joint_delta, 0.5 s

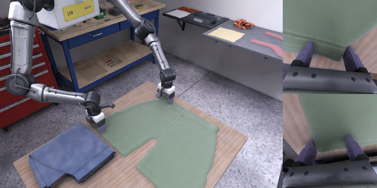R joints 9 34 -40 93 33 -79 134, 385 -265 19, 0 0 -100, 99 -17 0, 74. L joints 50 11 -80 41 61 -61 -66, 577 142 14, 1 0 -100, -98 17 -1, 75. Torso joints 534. Base. Camera 976 -707 822, -43 63 -64, 82 57 0

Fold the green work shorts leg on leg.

R499499500498499503500500 L498497499494501498497499 B500500500
